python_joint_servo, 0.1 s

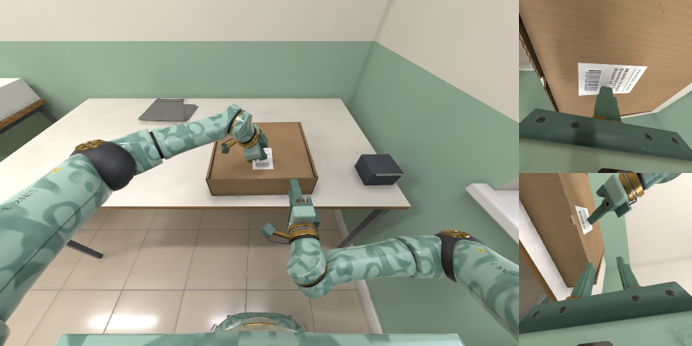R joints 50 33 -97 128 -8 -118 -140, 443 -96 166, 100 2 -7, 7 2 100, 40. L joints 83 13 -85 69 -125 67 -54, 622 -15 126, 31 -37 -87, 95 2 33, 0. Torso joints 313. Base. Head 0 49. Camera 154 0 566, 66 0 -75, 0 -100 0
right.servo_j([0.878, 0.580, -1.691, 2.231, -0.136, -2.061, -2.451])
right.gripper.move(0.040)
left.servo_j([1.456, 0.224, -1.490, 1.198, -2.188, 1.172, -0.940])
left.gripper.move(0.000)
torso.move(0.313)
base.move(0.000, 0.000, 0.000)
head.move(-0.001, 0.851)

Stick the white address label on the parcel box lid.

left.servo_j([1.463, 0.226, -1.513, 1.230, -2.183, 1.226, -0.914])
